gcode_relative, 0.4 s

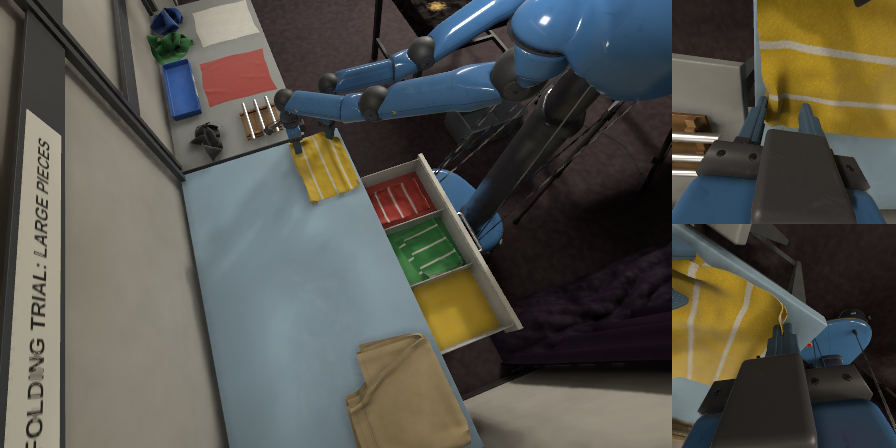R 589 141 817, -1 12 -99, -9 -99 -12, 3. L 691 235 817, -3 3 -100, -63 77 4, 47. Base. Camera 209 892 1826, 19 -36 -91, -92 -38 -4

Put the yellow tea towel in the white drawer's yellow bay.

T1 G91 G1 X0.0 Y0.0 Z0.0 A0.0 B0.0 C0.0 S0.0
T2 G91 G1 X-0.6 Y0.1 Z-4.8
